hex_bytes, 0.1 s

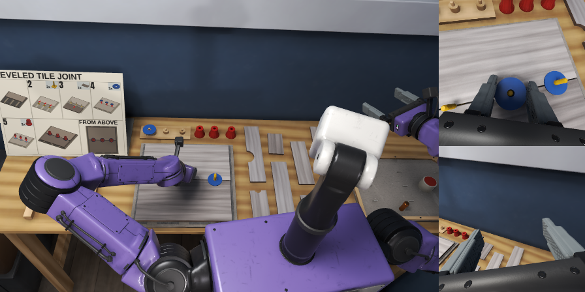R 488 655 703, -33 29 90, 89 -21 40, 94. L -52 974 671, 20 80 57, 94 1 -34, 47. Base. Camera 1048, 5 78 62, 100 -6 0

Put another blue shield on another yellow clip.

8008008008008008000007C17FE8508008008008B0800800800
